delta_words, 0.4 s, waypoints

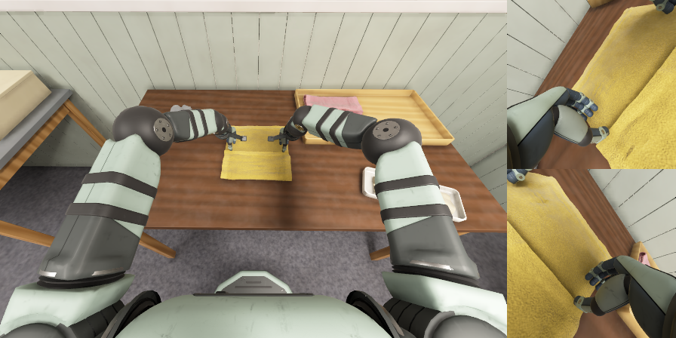R 123 594 528, 0 100 -10, -5 10 99, 31, tips 13 17 104, 18 61 105, 4 61 105, -11 61 103. L -91 594 535, -1 100 -10, -13 -10 -99, 30, tips 13 -18 104, 18 -61 105, 3 -61 105, -11 -61 102. Base. Head 0 55. Camera 622, 0 82 57, 100 0 0

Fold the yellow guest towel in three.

R right 1 up 29 away 21 tipaway 5t500500500i500500500m500501499r500500500 L right 1 up 29 away 20 tipaway 5 open 1t500500500i499499500m500500500r500500500 B500500500
